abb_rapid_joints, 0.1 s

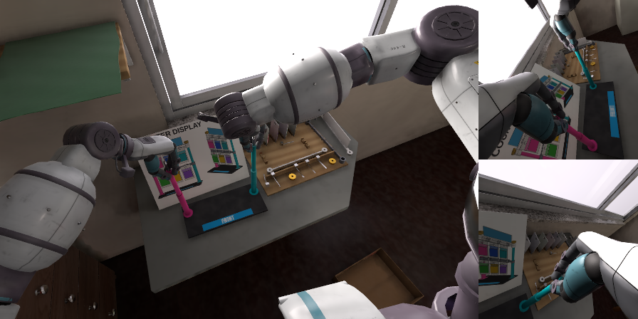R joints 136 4 -104 100 79 -101 133, 656 157 288, 0 -1 -100, 76 -65 1, 1, tips 23 47 153, 29 65 152, 6 71 155. L joints 103 86 -69 111 108 -62 -28, 613 430 287, 0 0 -100, -65 76 -1, 0, tips 28 -48 152, 31 -71 155, 6 -64 152. Torso joints 429. Base. Camera 132 279 865, 63 -9 -77, -21 -98 -5
T_ROB_R: MoveAbsJ [136.1,4.3,-103.6,100.5,78.9,-101.5,132.9], vmax, fine, tool0;
T_ROB_R: g_MoveTo 1.4;
T_ROB_R: Set_thumb [23.3,46.5,152.7];
T_ROB_R: Set_index [29.4,65.4,152.4];
T_ROB_R: Set_middle [5.6,71.3,155.5];
T_ROB_L: MoveAbsJ [102.6,86.1,-69.0,111.5,107.6,-61.9,-27.8], vmax, fine, tool0;
T_ROB_L: g_MoveTo 0.0;
T_ROB_L: Set_thumb [28.4,-47.7,151.8];
T_ROB_L: Set_index [30.7,-71.1,155.4];
T_ROB_L: Set_middle [5.8,-63.5,152.4];
Set_torso [428.9];
Set_base [0.0,0.0,0.0];

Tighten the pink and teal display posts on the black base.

T_ROB_R: MoveAbsJ [136.1,4.8,-103.5,101.1,78.5,-100.7,131.8], vmax, fine, tool0;
T_ROB_R: g_MoveTo 0.0;
T_ROB_R: Set_thumb [22.6,58.1,148.7];
T_ROB_R: Set_index [29.0,60.7,150.4];
T_ROB_R: Set_middle [6.1,64.6,152.7];
T_ROB_L: MoveAbsJ [102.8,86.2,-68.9,111.9,106.9,-61.9,-26.2], vmax, fine, tool0;
T_ROB_L: Set_thumb [19.9,-54.6,148.9];
T_ROB_L: Set_index [29.6,-58.8,150.9];
T_ROB_L: Set_middle [6.1,-65.4,152.8];
Set_base [0.1,-0.1,0.0];
